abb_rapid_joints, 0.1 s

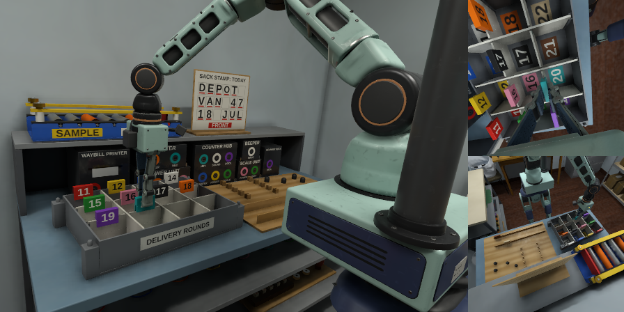R joints -2 46 38 103 -39 45 -34, 461 249 890, 0 0 -100, -100 -7 0, 11. Torso joints 392. Base. Camera -196 522 1171, 75 -62 -23, -62 -78 9
MoveAbsJ [-1.6,45.7,37.9,102.8,-38.6,44.8,-34.4], vmax, fine, tool0;
g_MoveTo 10.9;
Set_torso [391.8];
Set_base [0.0,0.0,0.0];

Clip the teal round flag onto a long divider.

MoveAbsJ [-2.2,46.7,37.1,102.8,-39.2,43.9,-33.9], vmax, fine, tool0;
g_MoveTo 0.0;
